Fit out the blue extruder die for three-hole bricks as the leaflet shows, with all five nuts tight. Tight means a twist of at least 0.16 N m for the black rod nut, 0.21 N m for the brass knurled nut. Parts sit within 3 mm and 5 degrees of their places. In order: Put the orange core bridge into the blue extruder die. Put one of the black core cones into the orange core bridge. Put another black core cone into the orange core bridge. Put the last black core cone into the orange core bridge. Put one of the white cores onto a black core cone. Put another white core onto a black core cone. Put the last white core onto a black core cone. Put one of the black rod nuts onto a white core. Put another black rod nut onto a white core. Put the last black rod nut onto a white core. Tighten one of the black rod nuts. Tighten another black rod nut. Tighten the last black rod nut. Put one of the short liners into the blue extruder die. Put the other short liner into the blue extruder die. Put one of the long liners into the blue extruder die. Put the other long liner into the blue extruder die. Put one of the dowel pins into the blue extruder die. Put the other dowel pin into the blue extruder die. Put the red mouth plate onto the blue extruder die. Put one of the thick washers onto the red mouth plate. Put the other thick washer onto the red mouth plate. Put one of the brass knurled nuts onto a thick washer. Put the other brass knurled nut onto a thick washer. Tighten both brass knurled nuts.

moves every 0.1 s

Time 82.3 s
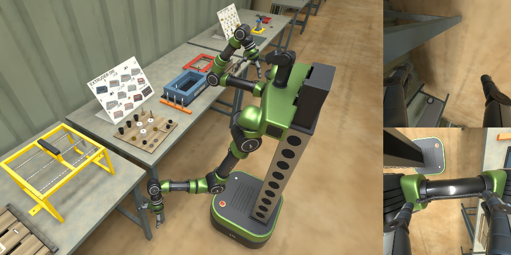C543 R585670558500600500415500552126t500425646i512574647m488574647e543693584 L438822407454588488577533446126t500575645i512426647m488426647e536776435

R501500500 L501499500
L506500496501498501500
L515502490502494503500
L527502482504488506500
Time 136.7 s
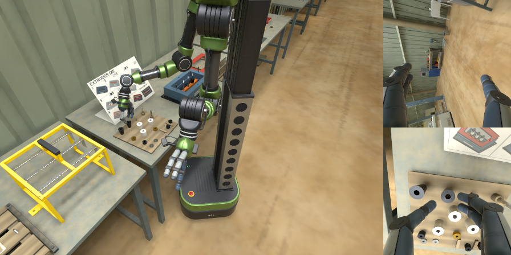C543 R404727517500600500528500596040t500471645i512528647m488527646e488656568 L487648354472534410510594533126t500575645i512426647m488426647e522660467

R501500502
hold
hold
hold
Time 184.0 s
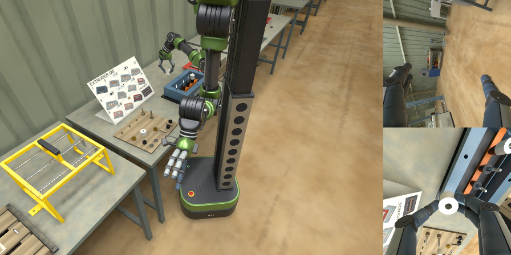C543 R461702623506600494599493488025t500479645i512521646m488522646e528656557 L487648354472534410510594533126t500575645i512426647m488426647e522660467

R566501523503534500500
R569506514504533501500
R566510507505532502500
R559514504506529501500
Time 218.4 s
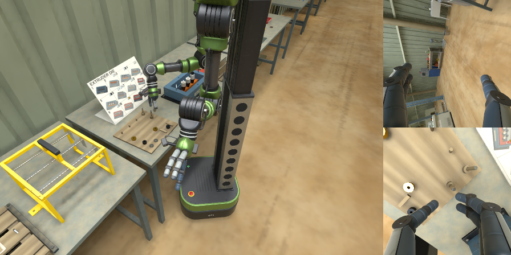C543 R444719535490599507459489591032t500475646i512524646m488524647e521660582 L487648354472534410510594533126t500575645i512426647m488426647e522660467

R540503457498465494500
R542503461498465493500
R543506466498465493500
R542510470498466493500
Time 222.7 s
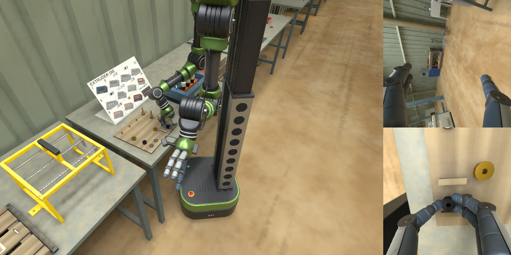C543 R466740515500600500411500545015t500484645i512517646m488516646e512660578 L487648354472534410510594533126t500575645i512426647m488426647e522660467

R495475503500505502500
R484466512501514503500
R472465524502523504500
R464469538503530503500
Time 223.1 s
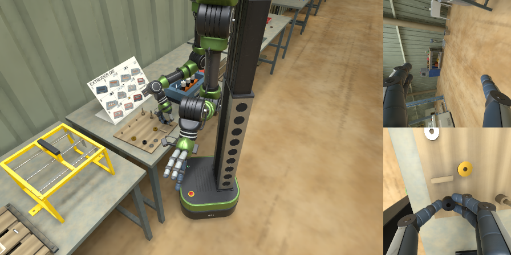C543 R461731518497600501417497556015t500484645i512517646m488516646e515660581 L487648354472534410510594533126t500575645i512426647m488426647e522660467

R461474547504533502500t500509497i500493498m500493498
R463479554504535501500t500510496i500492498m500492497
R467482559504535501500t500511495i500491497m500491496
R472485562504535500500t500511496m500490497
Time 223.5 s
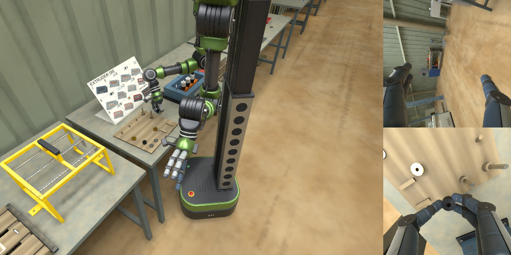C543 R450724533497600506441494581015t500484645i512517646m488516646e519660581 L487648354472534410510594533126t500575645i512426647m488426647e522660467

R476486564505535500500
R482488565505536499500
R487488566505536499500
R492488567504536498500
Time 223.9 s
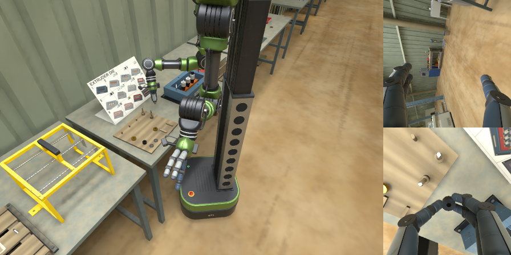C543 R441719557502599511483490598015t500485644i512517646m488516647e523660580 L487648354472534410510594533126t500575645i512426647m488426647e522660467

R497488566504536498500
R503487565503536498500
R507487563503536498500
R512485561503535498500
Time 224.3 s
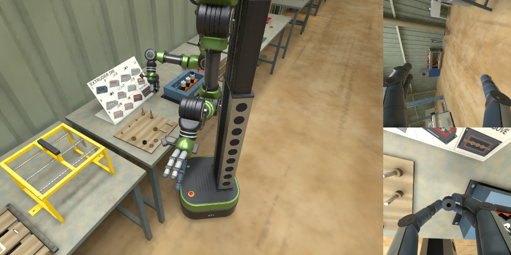C543 R442714579510599511525487596015t500484644i512517646m488516647e526659576 L487648354472534410510594533126t500575645i512426647m488426647e522660467

R516484558503535499500
R519482555502536499500
R522480552502536499500
R524478550502536499500
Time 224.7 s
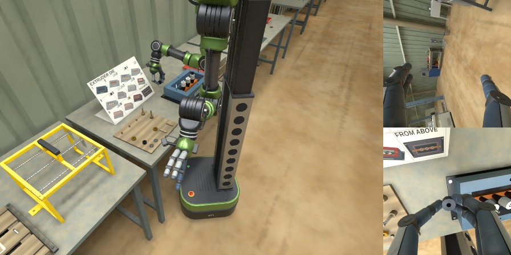C543 R447709597515599507561485578015t500484644i512517646m488516647e528659571 L487648354472534410510594533126t500575645i512426647m488426647e522660467

R526477547502536499500
R528477545502536500500
R530476543502536500500
R533476540501535500500
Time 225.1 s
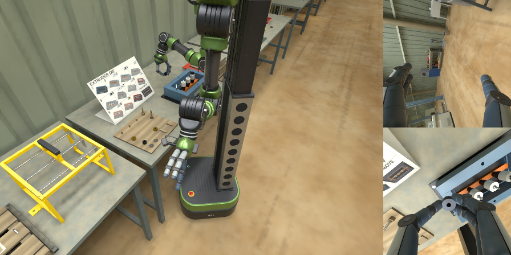C543 R457701613517599501587484546015t500484644i512517646m488516647e527658565 L487648354472534410510594533126t500575645i512426647m488426647e522660467

R535476537501535501500
R537476534501536501500
R539476531501536501500
R540476527501536501500
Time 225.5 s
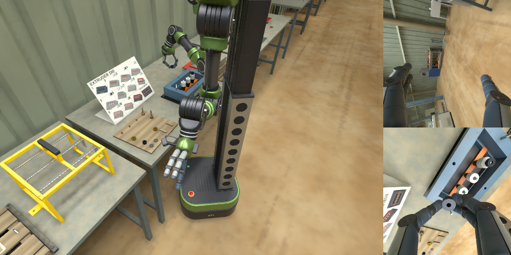C543 R469693624514599495599486506015t500485644i512517646m488516647e525657559 L487648354472534410510594533126t500575645i512426647m488426647e522660467

R541477524501536501500
R542477520500536501500
R543477516500535502500
R543478511500535502500
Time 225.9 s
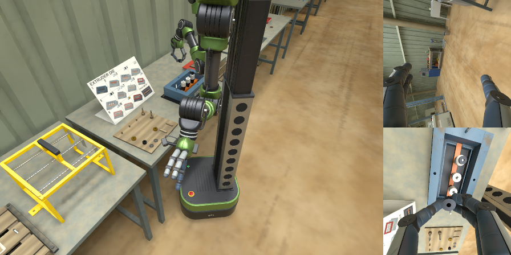C543 R482685631509599490593488466015t500485644i512517646m488516647e520657554 L487648354472534410510594533126t500575645i512426647m488426647e522660467

R541483505500534502500
R534499496500529502500
R524519488500521502500
R513541489504512502500
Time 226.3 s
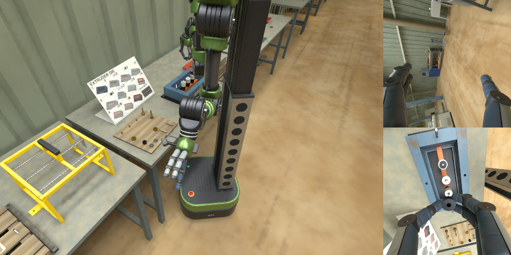C543 R494683630501599488576491436015t500485644i512517646m488516647e516654545 L487648354472534410510594533126t500575645i512426647m488426647e522660467

R506555494508505501500
R503560499510502500500
R503558502509500500500
R503549503507500500500
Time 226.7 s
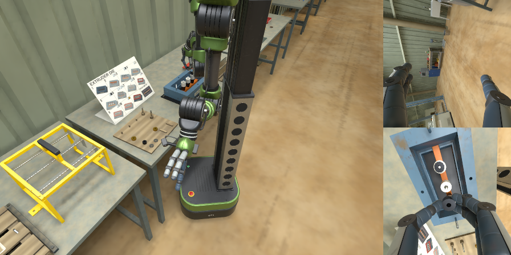C543 R495702629500600496573497432015t500485644i512517646m488516647e516649534 L487648354472534410510594533126t500575645i512426647m488426647e522660467

R502537503
R501523502
hold
Rt500506498i500494498m500493497
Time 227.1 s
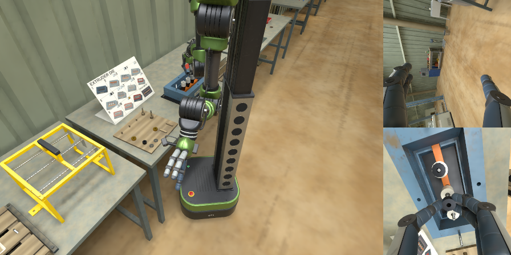C543 R496711630500600500573500432015t500485644i512517646m488516647e516648532 L487648354472534410510594533126t500575645i512426647m488426647e522660467

hold
hold
hold
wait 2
R501501501
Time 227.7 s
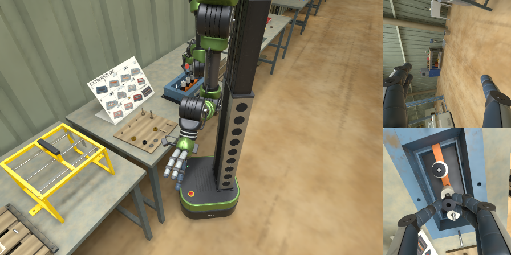C543 R496712630500600500573500432015t500484645i512517646m488516646e516648532 L487648354472534410510594533126t500575645i512426647m488426647e522660467

R500503501500500499500
R500505501
R500506501
R500507501500500499500
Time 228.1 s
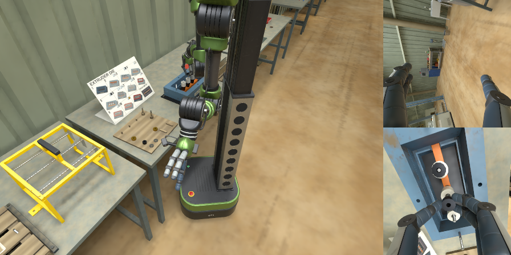C543 R495713630501600500573499432015t500484645i512517646m488516646e516648533 L487648354472534410510594533126t500575645i512426647m488426647e522660467

R500507501
R501507501
R501507501
R501507501
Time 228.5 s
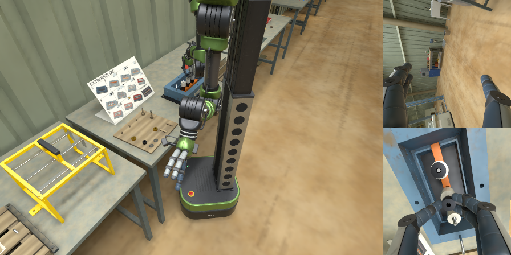C543 R495715630502600500573499432015t500484645i512517646m488516646e517649533 L487648354472534410510594533126t500575645i512426647m488426647e522660467

R501507500
R501506500
hold
hold
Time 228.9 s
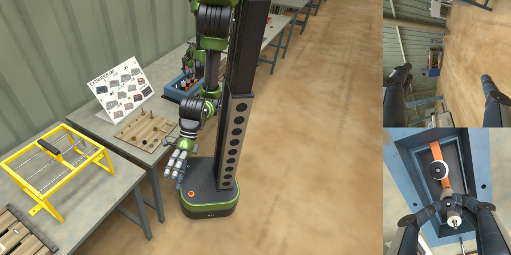C543 R495717630502600500573499432015t500484645i512516646m488516646e517649533 L487648354472534410510594533126t500575645i512426647m488426647e522660467

Rt500508497i500494498
R501500501t500507498
hold
Rt500505498i500496498m500495498
Rt500502499i500499499m500498499
Rt500499500i500501500m500501500
Rt500498500i500502500m500502500
Rt500497500i500503500m500503500
Rt500496500i500505500m500504500
Rt500494500i500505500m500506500
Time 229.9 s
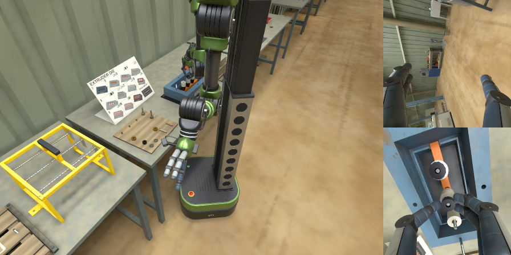C543 R496717630502600500573499432024t500479645i512521646m488520646e517649533 L487648354472534410510594533126t500575645i512426647m488426647e522660467

hold
hold
hold
R500498500
R500488500499499500500
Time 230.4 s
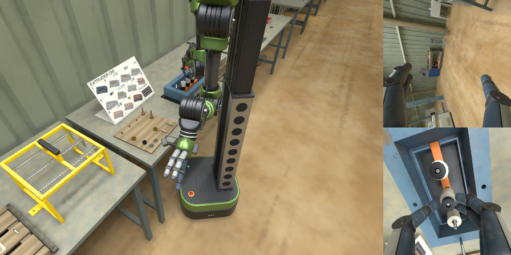C543 R496717630502600500573499432031t500475645i512523646m488524646e517649533 L487648354472534410510594533126t500575645i512426647m488426647e522660467

R497477499498497499500
R482469496494489496500
R464468491489481493500
R448474484485475491500
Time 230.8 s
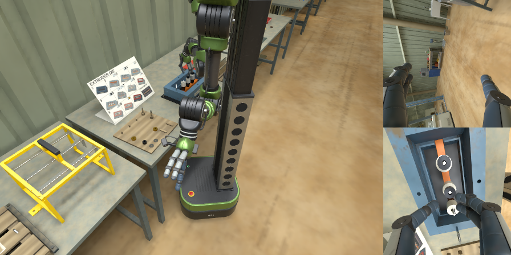C543 R490708628506600495580492440031t500475645i512523646m488524646e522650537 L487648354472534410510594533126t500575645i512426647m488426647e522660467

R440481479484473490500i500501501
R439488471485472492500
R442493462488471494500
R448498453492471499500
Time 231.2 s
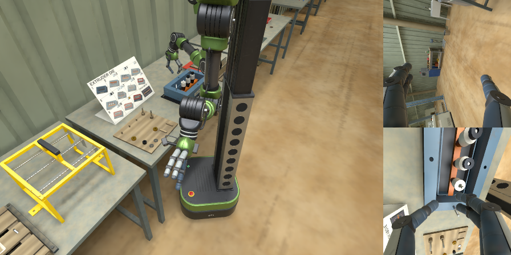C543 R471703619520597483593476471032t500475645i512525647m488524646e529656557 L487648354472534410510594533126t500575645i512426647m488426647e522660467

R454502446496471503500
R460505441498471506500
R465508438499471507500
R470510436499471507500
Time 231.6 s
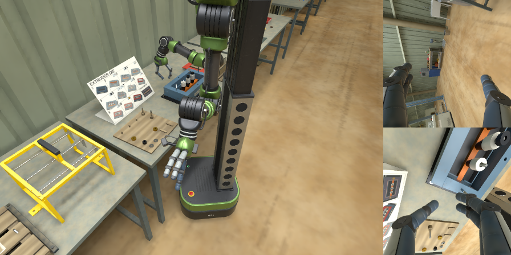C543 R456704601522597488598479504032t500475645i512524647m488524646e534656565 L487648354472534410510594533126t500575645i512426647m488426647e522660467

R473511435499472507500
R476512434499472507500
R479513434498472507500
R481514433498471507500
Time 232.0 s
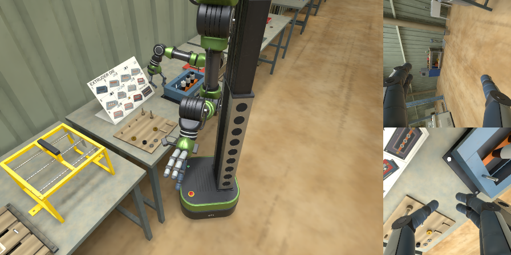C543 R447708579518598495592485536032t500475645i512524647m488524646e538657574 L487648354472534410510594533126t500575645i512426647m488426647e522660467

R483514432499471507500
R485514431499471507500
R487514431499471507500
R488514431498471506500
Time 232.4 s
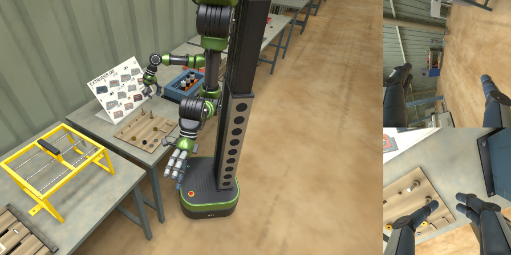C543 R441713557512599500576491564032t500475645i512524647m488524646e533658582 L487648354472534410510594533126t500575645i512426647m488426647e522660467

R489514431498471506500
R490514431498472506500
R492515431498473505500
R493515431498474504500
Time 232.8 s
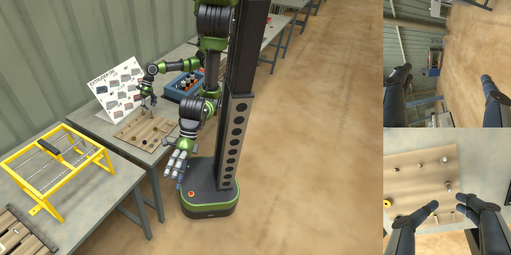C543 R436718534505600502551495586032t500475645i512524647m488524646e521660583 L487648354472534410510594533126t500575645i512426647m488426647e522660467

R495515431498475503500
R496514431498476502500
R498514430498477501500
R499514430498477501500
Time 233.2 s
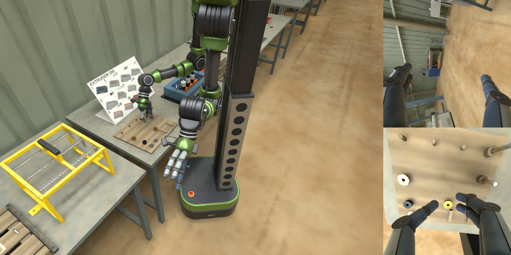C543 R434723511502600503525497597032t500475645i512524647m488524646e508660576 L487648354472534410510594533126t500575645i512426647m488426647e522660467

R500515432497477500500
R500514436497478501500
R501514443497480501500
R501515458498485501500
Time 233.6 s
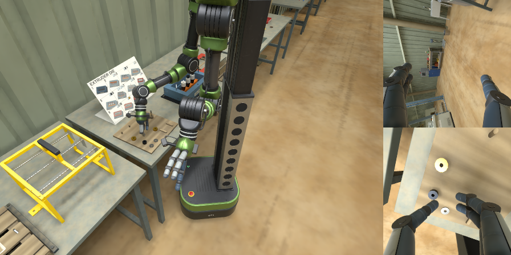C543 R433728489501600501500499600032t500475645i512524647m488524646e496658563 L487649354472534410510594533126t500575645i512426647m488426647e522660467

R501515473499489500500
R501511487499494500500
hold
hold
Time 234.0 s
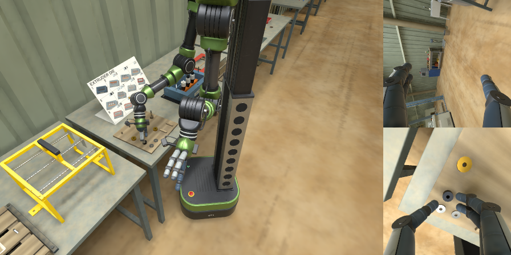C543 R433732481500600501491499600032t500475645i512524647m488524646e491656558 L487649354472534410510594533126t500575645i512426647m488426647e522660467

hold
hold
hold
R500508501
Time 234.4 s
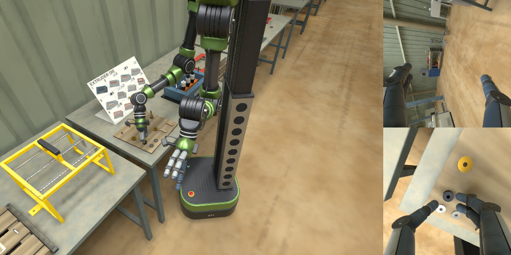C543 R433732481500600500490500600032t500475645i512524647m488524646e491656558 L487648354472534410510594533126t500575645i512426647m488426647e522660467

R500517502
R500522502
R500520502
R500513501
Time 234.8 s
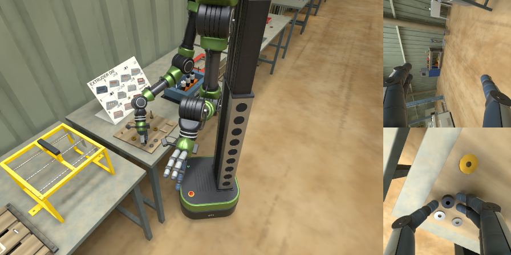C543 R433739482501600500490500600032t500475645i512524647m488524646e490655556 L487648354472534410510594533126t500575645i512426647m488426647e522660467

hold
hold
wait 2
Rt500507501i500491500m500492501
Rt500501500i500498499m500499500
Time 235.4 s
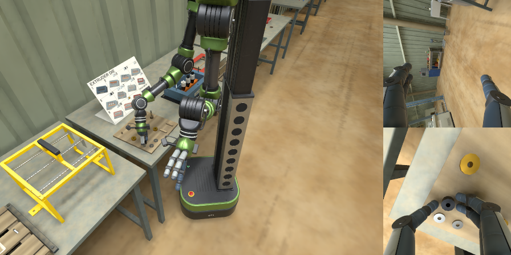C543 R433740482500600500490500600029t500476645i512523647m488523647e489655556 L487648354472534410510594533126t500575645i512426647m488426647e522660467

Rt500505499i500495499m500496499
Rt500505500i500494500m500494500
Rt500504500i500496500m500496500
Rt500504500i500496500m500496500
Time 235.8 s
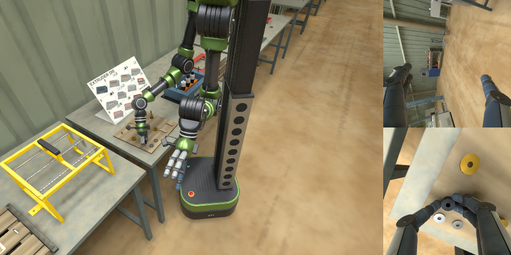C543 R433740482500600500490500600019t500482645i512517647m488517647e489655556 L487648354472534410510594533126t500575645i512426647m488426647e522660467

Rt500501499i500498499m500499499
Rt500506498i500495498m500495498
Rt500511496i500491497m500492497
Rt500512495i500491497m500491497
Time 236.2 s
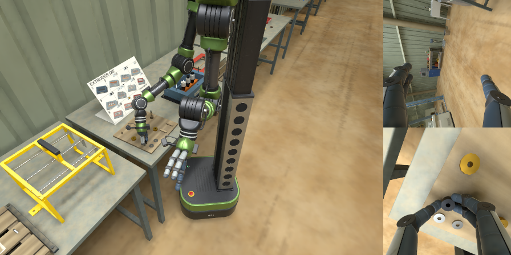C543 R433740482500600500490500600016t500483645i512516646m488517646e489655556 L487648354472534410510594533126t500575645i512426647m488426647e522660467

Ri500491497m500491497
hold
Ri500490497m500490497
Rt500510497
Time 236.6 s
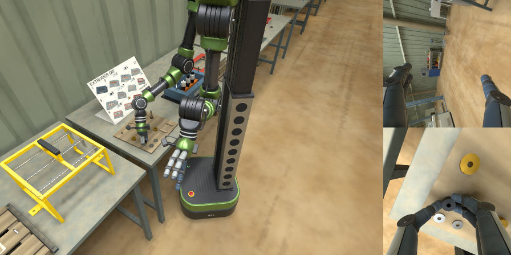C543 R433740482500600500490500600015t500484644i512516646m488517646e489655556 L487648354472534410510594533126t500575645i512426647m488426647e522660467

hold
hold
R501488504500501500500
R501478511500503500500
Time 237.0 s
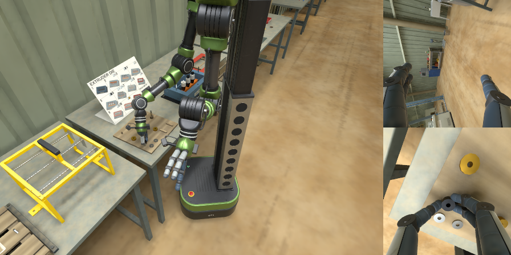C543 R433739482500600500490500600015t500483645i512515646m488516646e489655556 L487648354472534410510594533126t500575645i512426647m488426647e522660467

R502472528500507500500
R502472546500511500500
R503474560500514500500
R503476567500516500500
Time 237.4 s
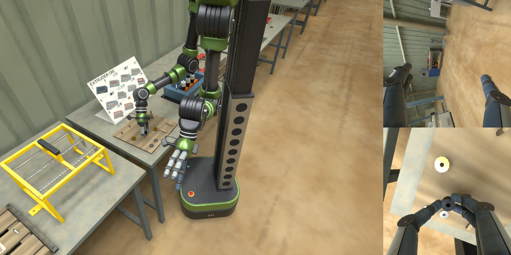C543 R433730494500600500501500600015t500483645i512515646m488516646e498659567 L487649354472534410510594533126t500575645i512426647m488426647e522660467

R503478569501516500500
R503480569501516499500
R502481569501516499500
R502481569501517499500
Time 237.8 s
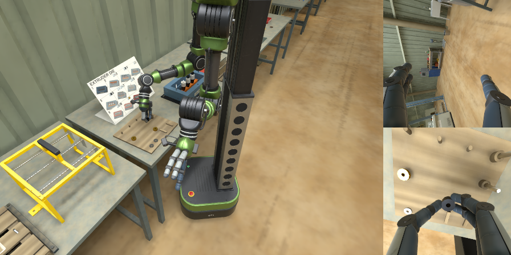C543 R434723517501600500520500598015t500483645i512515646m488516646e512660578 L487648354472534410510594533126t500575645i512426647m488426647e522660467

R503482570501517500500
R504482570501517500500
R504484571501519498500
R504486571501521497500
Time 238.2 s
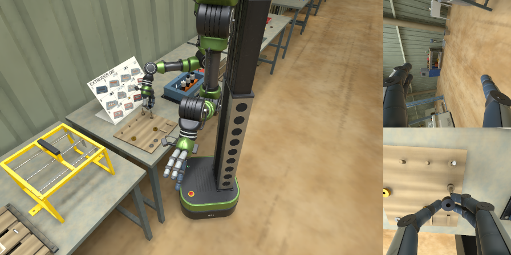C543 R435718537502600499536500593015t500483645i512515646m488516646e524659582 L487648354472534410510594533126t500575645i512426647m488426647e522660467

R506488571500523496500
R510490571500524496500
R515490570500524496500
R519490569500524496500
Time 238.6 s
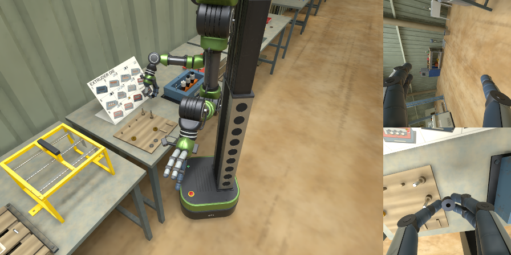C543 R439713564506600497562499578015t500483645i512515646m488516646e533658578 L487648354472534410510594533126t500575645i512426647m488426647e522660467

R523489568500524496500
R525488567500524496500
R526487566500524496500
R527487566500524496500
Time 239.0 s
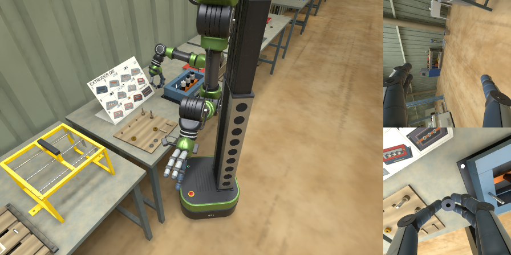C543 R446710583509599494579497561015t500483645i512515646m488516646e537656569 L487648354472534410510594533126t500575645i512426647m488426647e522660467

R529488566500524495500
R532489565501524495500
R536490563501524496500
R542492558502525498500
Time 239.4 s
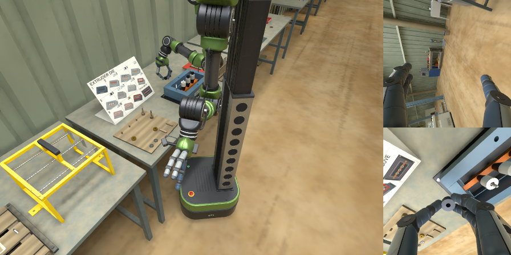C543 R458705607511599489594493533015t500483645i512515646m488516646e531657561 L487648354472534410510594533126t500575645i512426647m488426647e522660467

R551497545505528501500
R558503530508530503500
R560509512509530504500
R556514498509527504500
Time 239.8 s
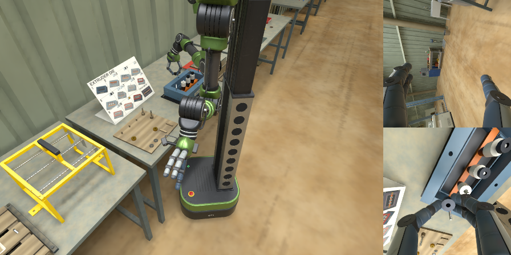C543 R475705619505600492600495500015t500483645i512515646m488516646e528653545 L487648354472534410510594532126t500575645i512426647m488426647e522660467

R544517492508522503500
R529518493507516502500
R515514497504510501500
hold
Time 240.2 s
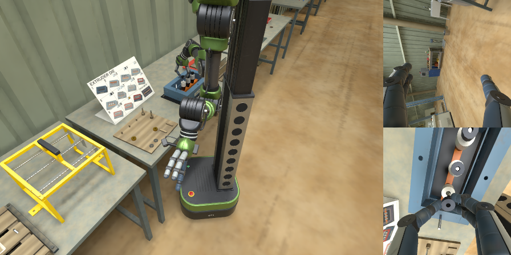C543 R487711616500600499598499479015t500483645i512515646m488516646e523646530 L487649354472534410510594533126t500575645i512426647m488426647e522660467

hold
hold
hold
hold
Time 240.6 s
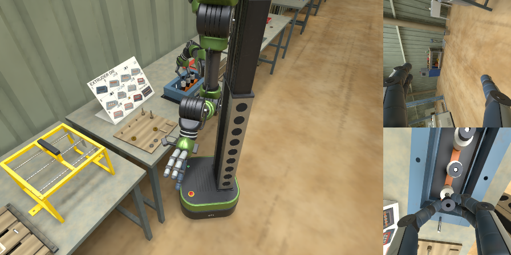C543 R487711616501600500597499477015t500483645i512515646m488516646e523646529 L487648354472534410510594533126t500575645i512426647m488426647e522660467

hold
hold
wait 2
R501500501
R501501501
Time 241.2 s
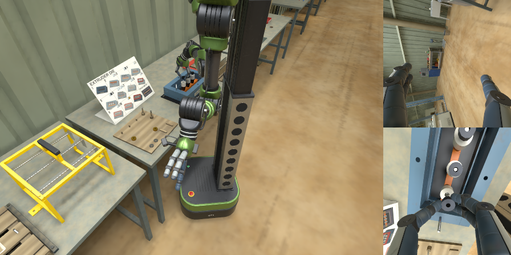C543 R487711616501600500597499477015t500483645i512515646m488516646e523646529 L487648354472534410510594533126t500575645i512426647m488426647e522660467

R500503502501500499500
R500506502
R499507502
R500507501501500499500
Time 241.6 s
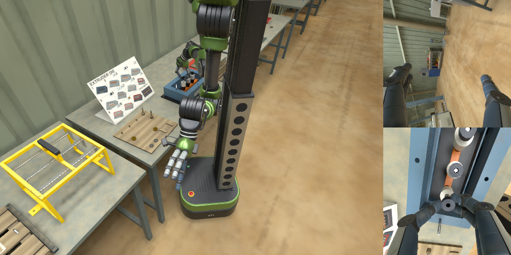C543 R487713616502600501597499477015t500483645i512515646m488516646e524646529 L487648354472534410510594533126t500575645i512426647m488426647e522660467

R500507501
R500507501
R500507501
R500507501
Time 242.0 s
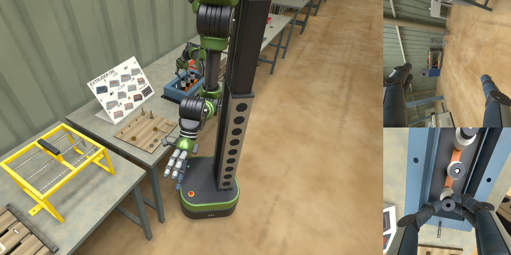C543 R487715617502600501597498477015t500483645i512515646m488516646e525646530 L487648354472534410510594533126t500575645i512426647m488426647e522660467

R501507501
R501506501
hold
hold
